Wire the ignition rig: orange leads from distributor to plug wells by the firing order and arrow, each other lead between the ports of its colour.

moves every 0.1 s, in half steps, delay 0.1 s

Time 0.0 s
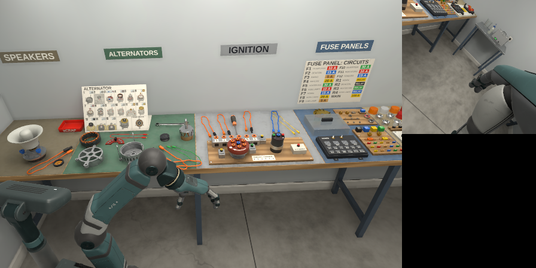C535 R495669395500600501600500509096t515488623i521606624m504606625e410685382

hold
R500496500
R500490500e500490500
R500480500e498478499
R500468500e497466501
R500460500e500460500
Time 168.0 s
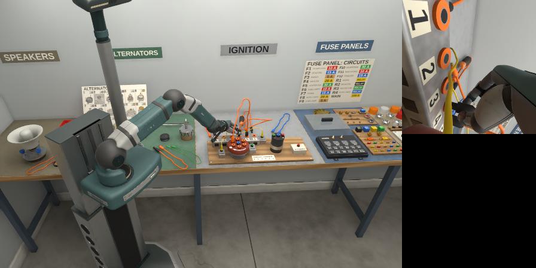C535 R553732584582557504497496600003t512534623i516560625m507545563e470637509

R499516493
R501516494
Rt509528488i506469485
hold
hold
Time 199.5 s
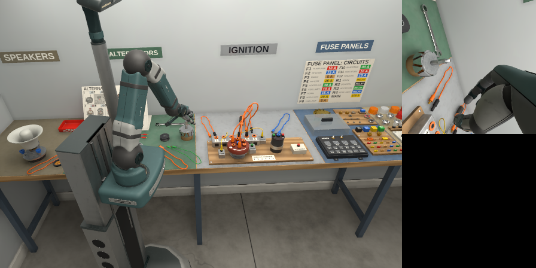C535 R486699567555582518485488598013t516527624i515566625m506544574e442585484

B464500517
B456499522
R498500499 B450499527
B445499530
R498500499 B439498534
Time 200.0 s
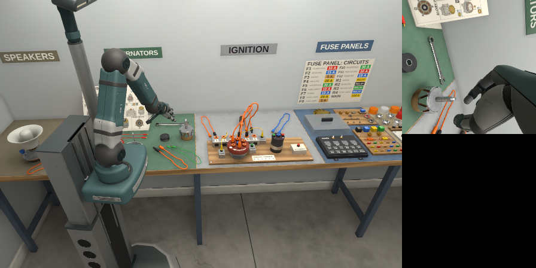C535 R455699576553582523477488597013t516527624i515566625m506544574e419585489

R498500499501500498500 B435498538
B433498538
R500498500500500500500 B432498538
B433498539
B434498538
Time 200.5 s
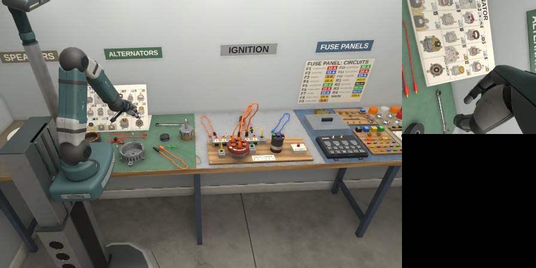C535 R402699585550581531464488592013t516527624i515566625m506544574e379585494

B437498537
B441498534
R501500498 B447498531
B453499526
B460499522
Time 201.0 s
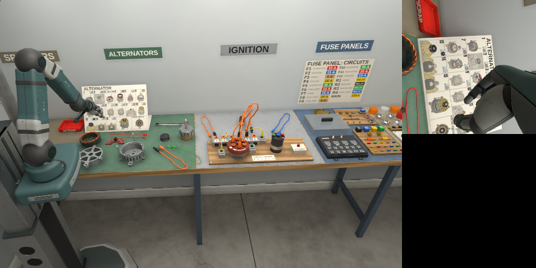C535 R350699587545581537451488586013t516527624i515566625m506544574e340585494

B468499519
R503500499 B477499514
B486499507
hold
hold
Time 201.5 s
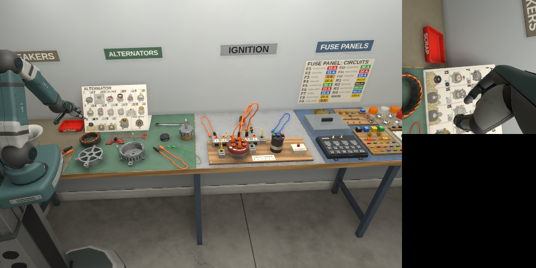C535 R327699585543581540446488583013t516527624i515566625m506544574e322585492

hold
hold
R495504497501498498500 B500500500
R479534488501490494500t500503499i500497499
R459568478503482490500t500511497i501489497m500500497
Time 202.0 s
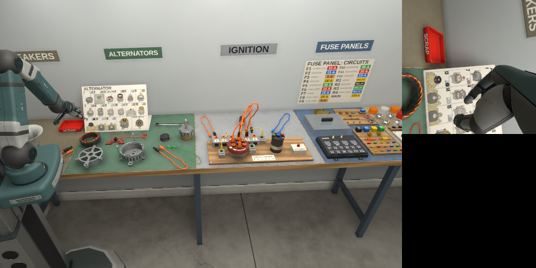C535 R327700585543581540446488583013t516527624i515566625m506544574e322585492

R447586472504478487500t500505499i501496499m500500499
R441592469503476484500t501512497i502489497m500500498
R441594469503474484500t499495502i499505502m500500502
R441594469505474485500t499493502i498506502
R441590469507474486500
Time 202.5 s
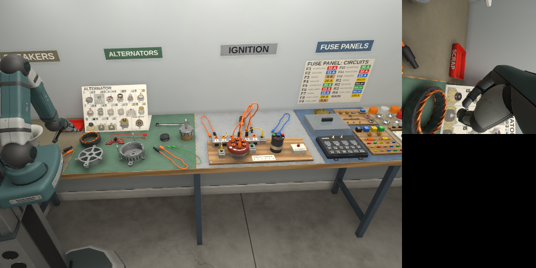C535 R314722578544574551429494570000t516537622i517557623m506544573e316597510

R443586470506476487500i499504501
R452574475503480488500
R461558479503484490500
R477530489503490495500
R491508496
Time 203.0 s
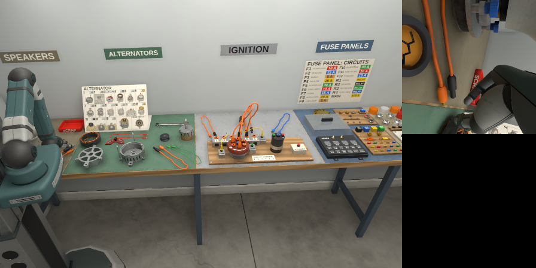C535 R301743571540566563415500553011t515528624i515565626m506544574e305617526

hold
hold
R494518490499498502500
R492536480
R494536486
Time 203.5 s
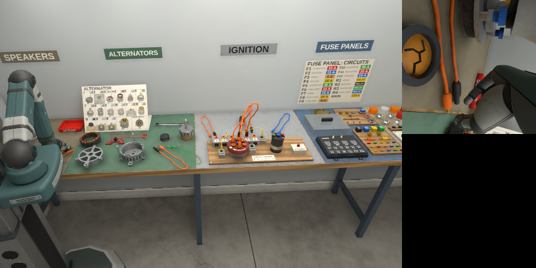C535 R299746570539566564414500552011t515528624i515565626m506544574e304620527

R497526496
R498514499
hold
Ri500502500
hold
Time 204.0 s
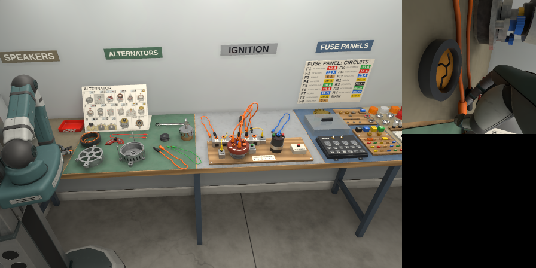C535 R298751568538566565414499551010t515528624i515563625m506544574e302626530

Ri500503500
Rt500506500i500498501
R502504501
R502506501i500497501
Rt500501500i500499500
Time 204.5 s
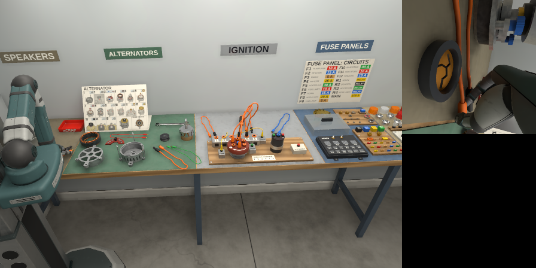C535 R298751568538566565414499551006t515532625i515561625m506544574e302626530

Rt502512496i502488496m500500498
Rt503523491i504478490m500500497
R502502501t505533485i507469484
Rm500500497
Ri506469484m500500497
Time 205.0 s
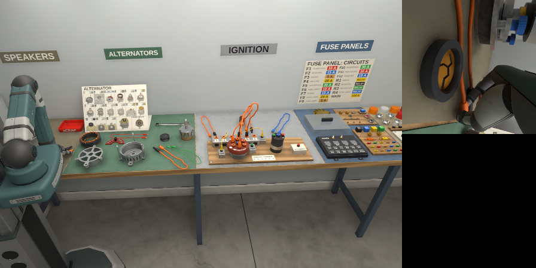C535 R298752568538566565414500551002t515534624i516559625m507544572e302626531

Rm500500497
Rm500500497
R503500499
R501486498m500500497
R502468501500500500500
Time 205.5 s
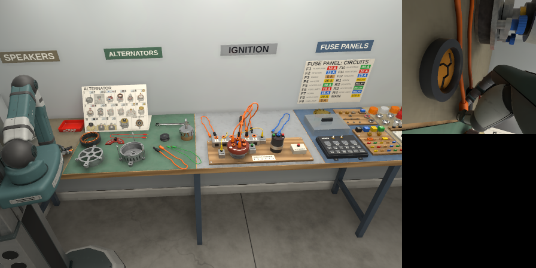C535 R298752568538566565414500551002t515535624i516559625m507544568e302626531

R502442510507500499500t504524490i504475489m500500497
R502422514512498497500t503517494i502482493m500500497
R504412520513498495500t503513496i502486495
R505408522515498496500m500501498
R505406522518498495500
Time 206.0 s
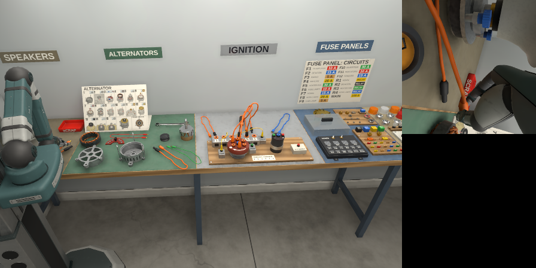C535 R299735571539561570413498550003t515534624i516559625m507544564e305612523

R505406522518498495500t503518494i503482493
R505404522518498495500t503521492i503479491
R505400522520498494500t504524490i504476489
R506398520523498493500t504527488i505473487
R507394519525498494500t505530486i506471485
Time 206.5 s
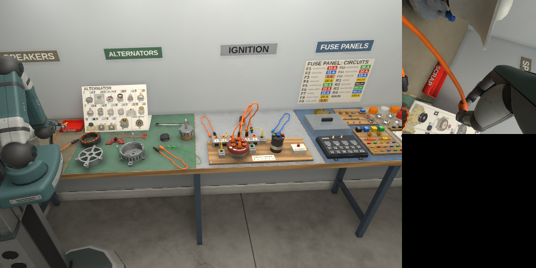C535 R300708578539546580412493547003t515534624i516559625m507545563e309595507

R507388519528500493500t504531485i506470484
R507386519530500492500
R507384519530500492500t504530486
R507382517531500491500
R506382514532500489500
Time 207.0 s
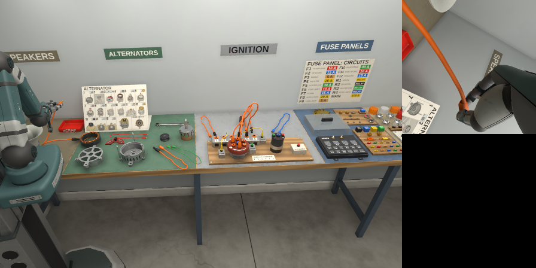C535 R301676584541521589411487544002t515535624i516559625m507545563e314584489

R506382512529502490500
R504384511528502489500
R501388507528502487500
R501390503527502486500
R502390501527504486500
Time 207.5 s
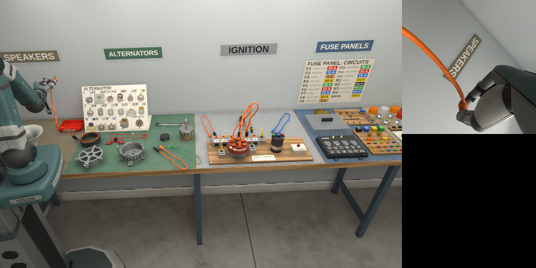C535 R302643587542492590410485541002t515535624i516559625m507545563e318579472

R506392501527506486500
R511392501524508487500
R527398500522512486500
R546404498520516487500t506530486
R562412496517518488500
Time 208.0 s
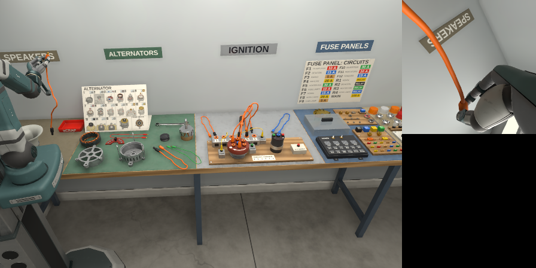C535 R306612587545466582411487544002t515535624i516559625m507545563e321578460

R575422496514522489500
R585434494511524490500
R590444493508524493500
R595460488505524494500
R595472484504524495500
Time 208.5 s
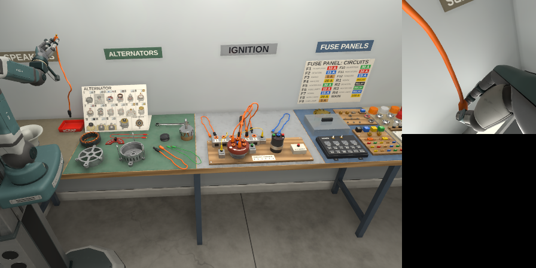C535 R326591585556451567420489559002t515535624i516559625m507545563e321578451

R594486481501522498500
R594494481500522500500
R594496481500522500500
R592498480499520502500
R592498480499520502500
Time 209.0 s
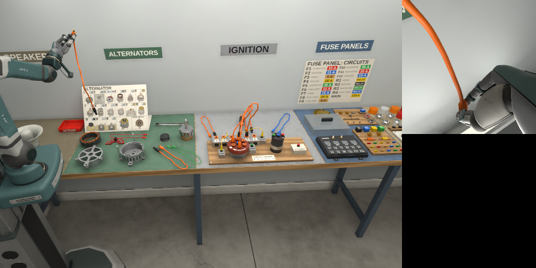C535 R351586580567448553434490575002t515535624i516559625m507545563e320578449

R593498478500522500500
R593498478500520500500
R585498481501518503500
R555500487501512503500
hold
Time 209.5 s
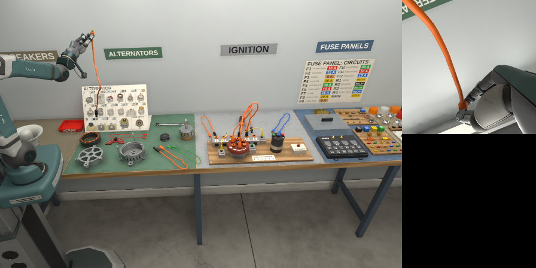C535 R374585575576449539449490586002t515535624i516559625m507545563e319578451

R505500498t505528488i505472486
Rt504521492i503479491m500500499
Rt503513496i502486495
hold
hold
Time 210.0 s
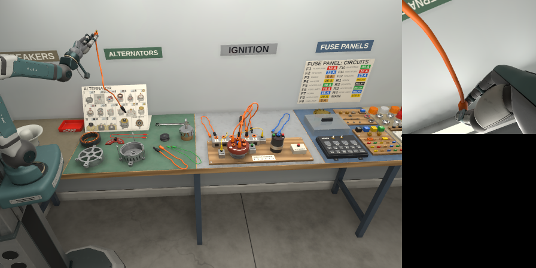C535 R377585574577449538451490587003t516534624i516559625m507545562e320578452

Rt502515495
hold
hold
hold
hold
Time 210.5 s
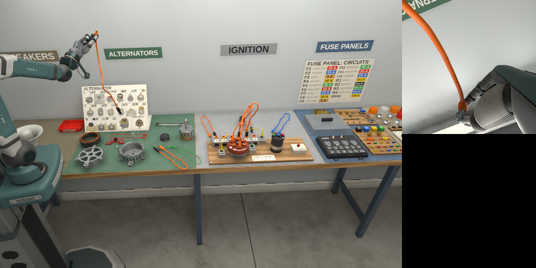C535 R377585574577449538451490587004t516533624i516559625m507545562e320578452

B505500497
B513500493
R506500501 B522500489
B531500485
B538499480
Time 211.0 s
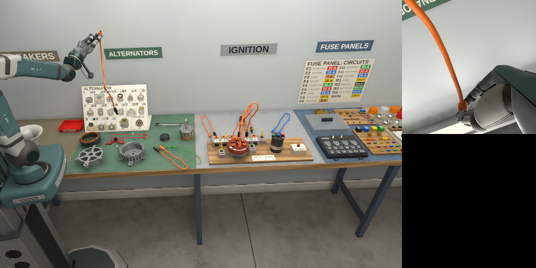C535 R385585573578449536453490588004t516533624i516559625m507545562e325578452

R503500499 B545499476
B551499474
B557499472
B562498468
B565498466
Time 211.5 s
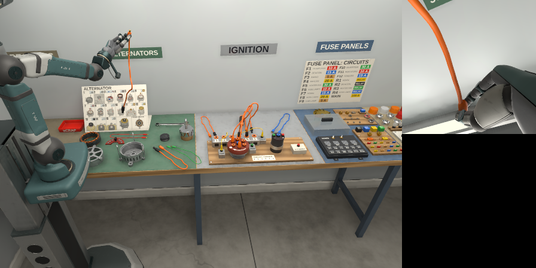C535 R421585571581449529461490592004t516533624i516559625m507545562e350578456

R504500497 B567498466
R501500498 B568498465
B569498464
B568498465
B566498466
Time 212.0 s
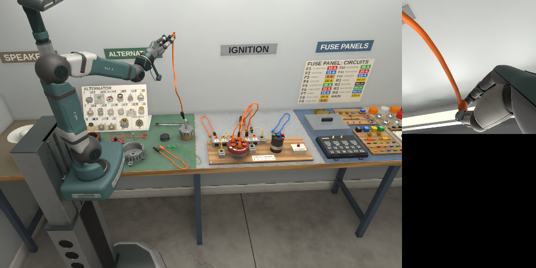C535 R473585560584449517474490596004t516533624i516559625m507545562e387578456

B563498467
B558498470
B553498473
B547498476
B541499480
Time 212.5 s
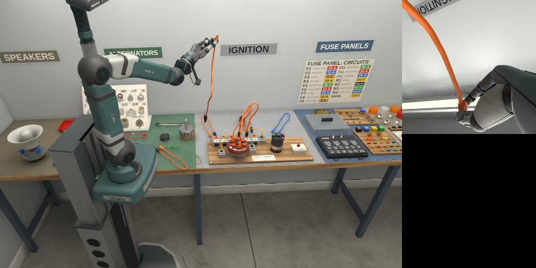C535 R518585545586449507486490598004t516533624i516559625m507545562e420578452

B533499485
R496498500 B525499488
B517499492
B508499497
B504499503
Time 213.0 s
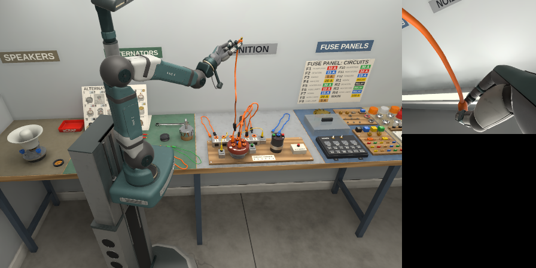C535 R540585535586449502492490599004t516533624i516559625m507545562e436578448

B506500512
B513500525
R504502500 B520500537
B526501549
R501500503 B530501561
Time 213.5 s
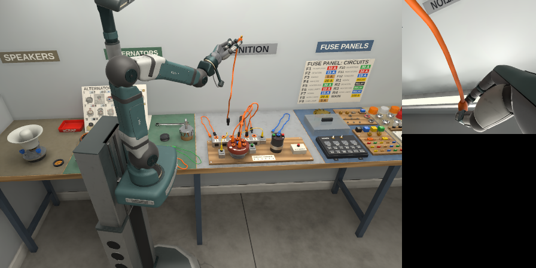C535 R539585541586449508485490598004t516533624i516559625m507545562e442578448

B534502568
R502500501500500500500 B538502574
R502500501 B540503577
B541503580
B541503579
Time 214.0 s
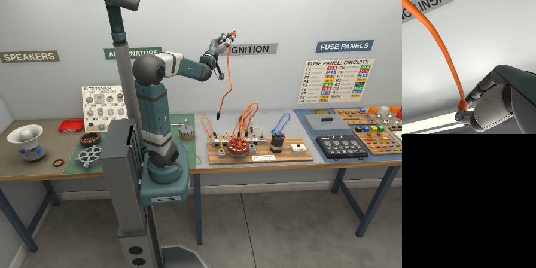C535 R534585566581449529461490592004t516533624i516559625m507545562e462578451

R497500501 B540503576
B537503572
B534503566
Rt501515495m500500501 B530502558
B526502547
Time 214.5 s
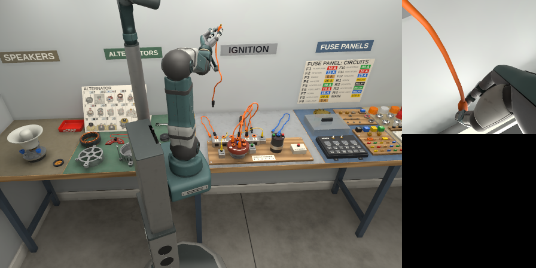C535 R519585590570449550437490577004t516533624i516559625m507545562e483578460

R501498498 B520502537
B514501524
R499498497 B507501511
hold
hold
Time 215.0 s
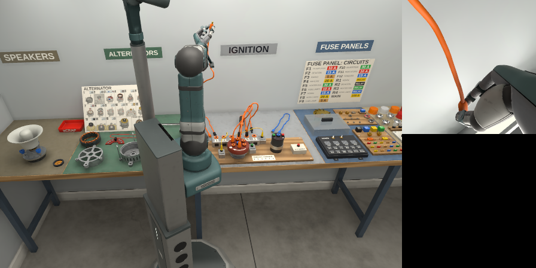C535 R512585600563449558428490569003t515534624i516559625m507545563e491578466

B500500500
hold
hold
hold
hold
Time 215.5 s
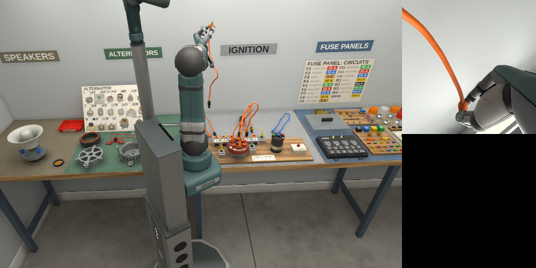C535 R512585600563449558428490569003t515534624i516559625m507545563e491578466

hold
hold
hold
hold
hold
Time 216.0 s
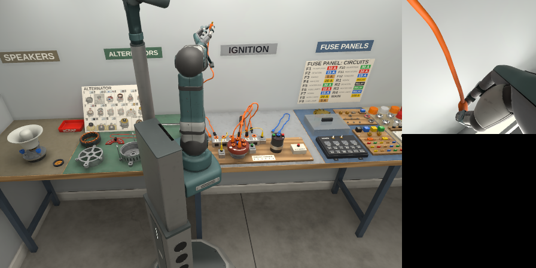C535 R512585600563449558428490569003t515534624i516559625m507545563e491578466

hold
hold
hold
hold
hold
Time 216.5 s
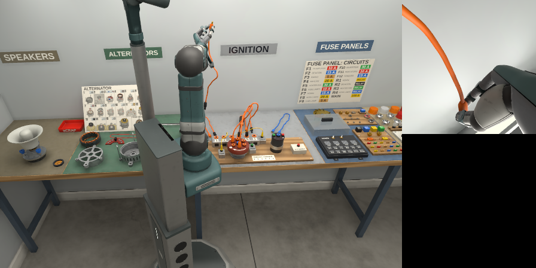C535 R512585600563449558428490569003t515534624i516559625m507545563e491578466

hold
hold
hold
hold
hold
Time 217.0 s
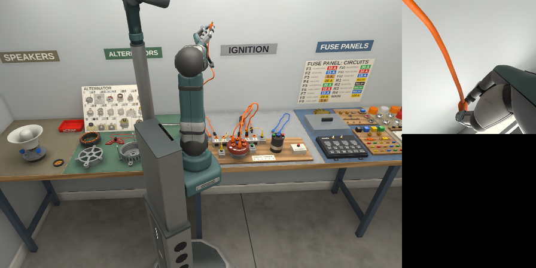C535 R512585600563449558428490569003t515534624i516559625m507545563e491578466

hold
hold
hold
hold
hold
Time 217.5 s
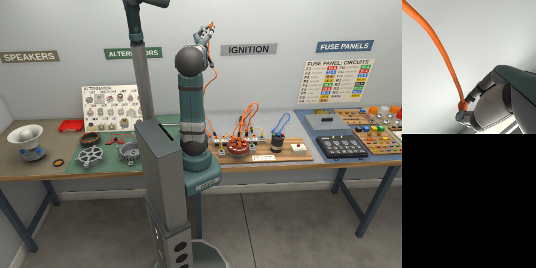C535 R512585600563449558428490569003t515534624i516559625m507545563e491578466

hold
hold
hold
hold
hold
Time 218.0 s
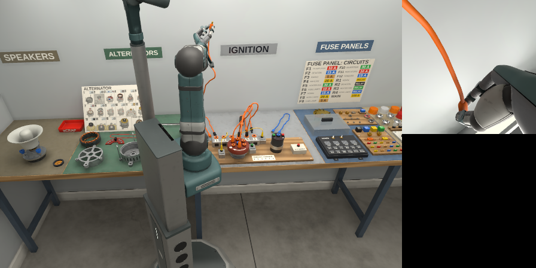C535 R512585600563449558428490569003t515534624i516559625m507545563e491578466

hold
hold
hold
hold
hold
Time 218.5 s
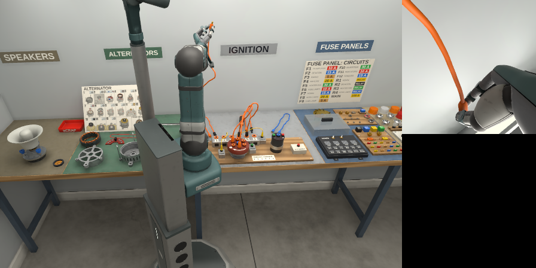C535 R512585600563449558428490569003t515534624i516559625m507545563e491578466

hold
hold
hold
hold
hold
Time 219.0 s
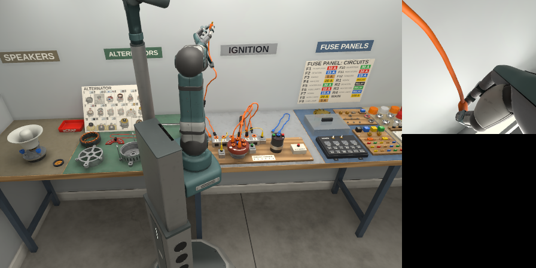C535 R512585600563449558428490569003t515534624i516559625m507545563e491578466

hold
hold
hold
hold
hold
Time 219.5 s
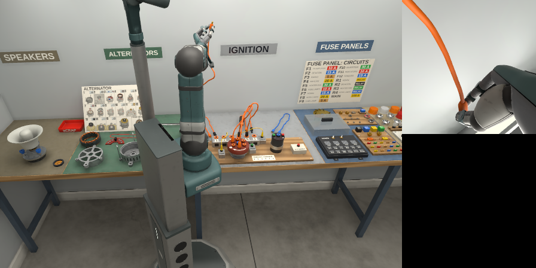C535 R512585600563449558428490569003t515534624i516559625m507545563e491578466

hold
hold
hold
hold
hold
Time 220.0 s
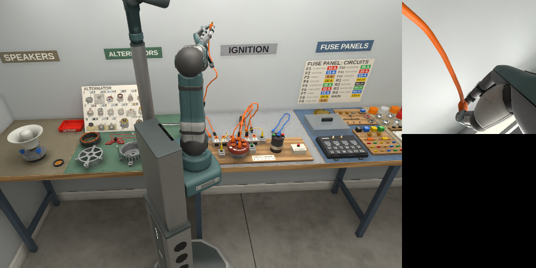C535 R512585600563449558428490569003t515534624i516559625m507545563e491578466

hold
hold
hold
hold
hold
